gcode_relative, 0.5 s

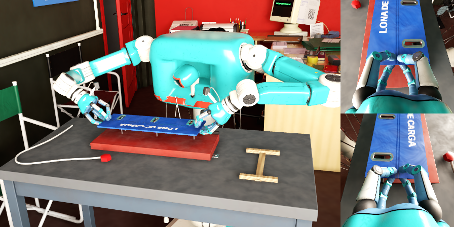R 471 -159 71, -22 75 -62, 81 -22 -55, 12, tips 0 -11 120, 13 0 121, 0 14 122, -15 0 122. L 376 193 72, 20 -75 -63, -57 -61 55, 11, tips 0 10 118, 12 0 119, 0 -15 121, -16 0 121. Base. Camera 1443 812 578, -77 -54 -34, -56 83 -4

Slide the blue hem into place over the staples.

T1 G91 G1 X10.0 Y11.9 Z5.2 A-0.1 B0.0 C0.5 S0.0
T2 G91 G1 X6.9 Y10.7 Z5.1 A0.0 B0.2 C0.5 S0.0
T2 M100 (index) 1.1 0.0 1.1
T2 M100 (middle) -1.0 1.1 -1.0
T2 M100 (ring) 0.1 0.0 -0.9
